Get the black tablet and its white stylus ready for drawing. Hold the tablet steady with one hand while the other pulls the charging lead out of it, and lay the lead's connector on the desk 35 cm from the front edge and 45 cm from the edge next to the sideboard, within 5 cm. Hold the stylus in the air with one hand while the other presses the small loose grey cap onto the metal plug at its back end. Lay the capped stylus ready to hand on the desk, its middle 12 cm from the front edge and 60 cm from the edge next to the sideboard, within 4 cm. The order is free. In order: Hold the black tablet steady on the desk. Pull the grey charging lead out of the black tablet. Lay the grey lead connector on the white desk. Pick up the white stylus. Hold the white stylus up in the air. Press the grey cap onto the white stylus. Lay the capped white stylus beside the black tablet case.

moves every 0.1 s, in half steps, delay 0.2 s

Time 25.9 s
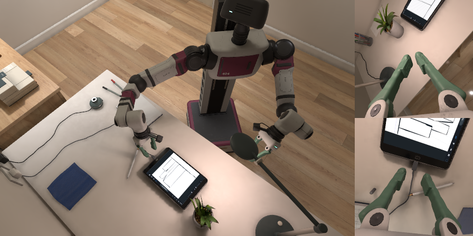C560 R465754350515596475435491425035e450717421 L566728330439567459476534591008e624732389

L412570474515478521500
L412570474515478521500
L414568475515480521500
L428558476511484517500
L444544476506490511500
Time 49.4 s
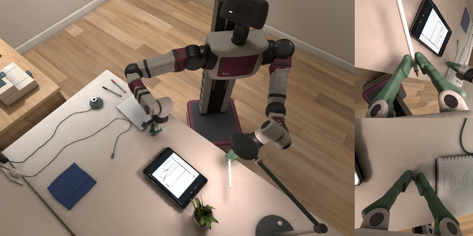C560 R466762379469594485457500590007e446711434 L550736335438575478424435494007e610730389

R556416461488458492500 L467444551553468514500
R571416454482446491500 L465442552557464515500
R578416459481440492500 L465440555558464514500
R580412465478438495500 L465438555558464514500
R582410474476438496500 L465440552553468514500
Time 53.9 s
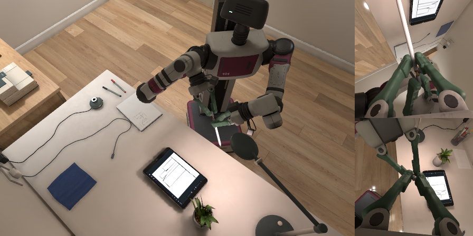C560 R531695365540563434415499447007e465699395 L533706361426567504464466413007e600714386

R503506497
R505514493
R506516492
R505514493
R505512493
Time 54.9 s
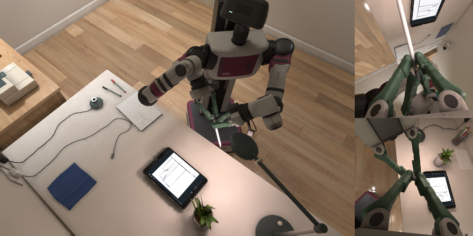C560 R533699363540563433415499447007e466703393 L533707360427568504464466413007e601715386

R498500501
R498496504
R498494504
R498494504
R498496504
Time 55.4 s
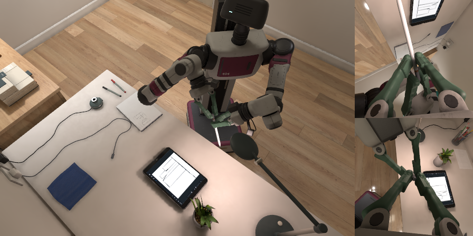C560 R532698364540563433415499447007e466702394 L533706361426567504464466413007e600714386

R498498501
hold
hold
R500498503500500500516
hold
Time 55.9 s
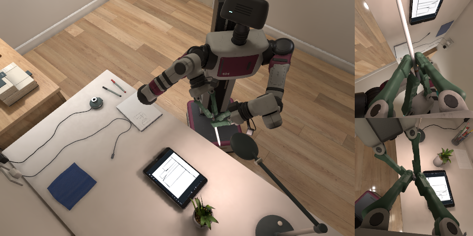C560 R532697364540563434415499447007e465701394 L533705361426567504464466413007e600714386

hold
hold
hold
hold
hold
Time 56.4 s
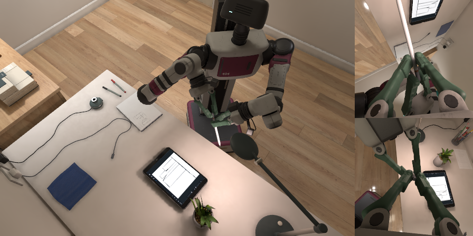C560 R532697364540563434415499447010e465701394 L533705361426567504464466413007e600714386

hold
hold
hold
R498492501500500500506
R495480509
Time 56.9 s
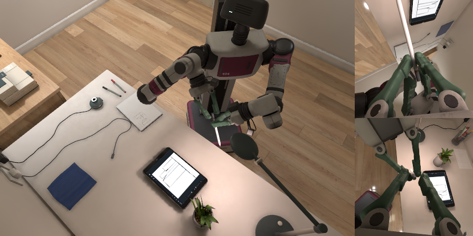C560 R532697365540563434415499447023e465701394 L533705361426567504464466413007e600714386

R494484505505504496500 L503506497496502498500
R498502488515508490500 L508516491486506496500
R506522469523510484500 L515532480472514492500
R512538454528512480500 L523550468461520488500
R514550445531514477500 L527560460452526485500
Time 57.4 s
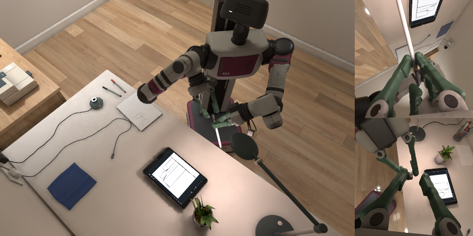C560 R531695364541566437413507451029e466699394 L534708360428569502460460418007e601715386

R517558442531514477500 L528564459445528483500
R517560442531514477500 L529566460444528482500
R519562441531516477500 L531566459444528482500
R517562439531516477500 L530562457445528483500
R519562438531516477500 L528558462449526485500
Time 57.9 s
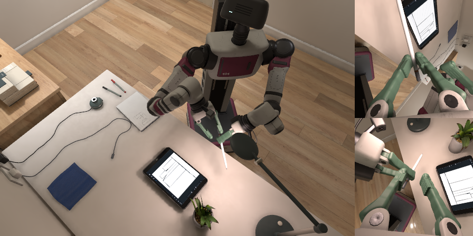C560 R536710348549573452413538469029e474716388 L541725349437576483436437457007e603726388

R518558444529514479500 L521546469459520487500
R518552449524512482500 L515532480471514490500
R518544459520510486500 L507518489482508494500
R517538468512508490500
R517532476508506494500
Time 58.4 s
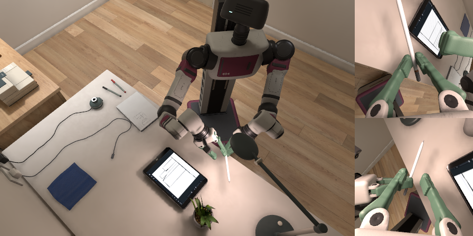C560 R541726333558574466420560493029e485728386 L547738340441573466424436495007e605738395

R516528482505504496500 L501498502
R517522486503502497500
R517520489
R512514493
hold
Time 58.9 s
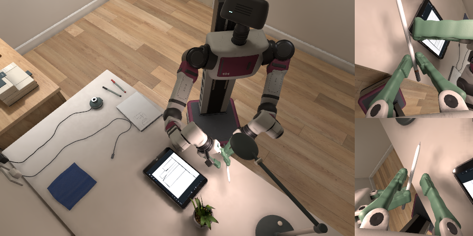C560 R545734327561573469423564500029e491732385 L547738340441573465423436497007e605739395

hold
R501498502
L500500500
R504502499500500500496
R512506495
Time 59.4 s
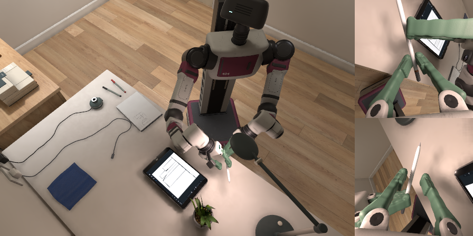C560 R547736326561573469423564500029e493733385 L547738340441573465423436496007e605739395

R515508493500500500490
R512506495
R509504498
hold
hold
